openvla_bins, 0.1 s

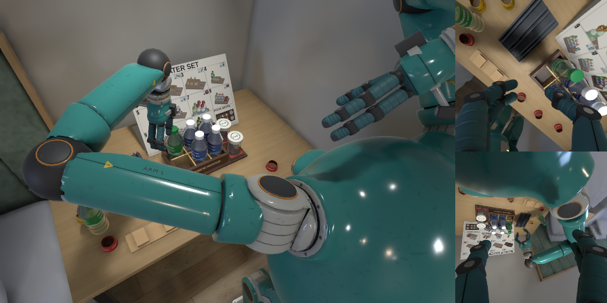R 185 -66 416, -69 41 60, -44 42 -80, 126, tips 0 -75 146, 12 74 147, -12 74 147. L -183 -38 742, -9 65 75, 22 -72 66, 43, tips 0 31 145, 12 -29 146, -12 -30 146. Base. Camera 775, 9 -66 -75

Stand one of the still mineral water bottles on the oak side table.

128 128 128 128 128 128 255 128 128 128 128 128 128 128 128 128 142 120 138 128 128 128 88 128 128 128 128 128 128 128 128 128 128 128 128
